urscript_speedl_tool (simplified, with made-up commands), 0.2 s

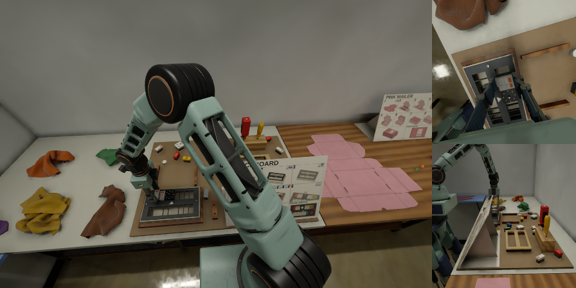R -279 683 345, 0 100 0, -7 0 100, 43. Base. Camera 780, 0 72 69, 100 0 0

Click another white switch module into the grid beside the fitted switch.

speedl(in_tool([0.002, -0.003, 0.025, 0.00, 0.00, 0.00]), a=5)
rq_move(191)
set_base([0.000, 0.000, 0.00])
